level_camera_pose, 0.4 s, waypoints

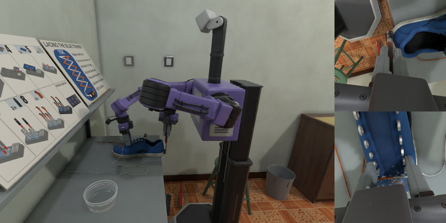R -211 484 911, 17 99 1, 9 -1 -100, 47. L 6 421 887, -9 100 2, -93 -9 36, 9. Base. Camera 567, 1 31 95, 100 -2 0
R447621478517599501509499400047 L502605472491600502407491536009 B500500500

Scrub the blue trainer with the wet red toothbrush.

R447622478518598502508500400037 L502605481494600494400494499000
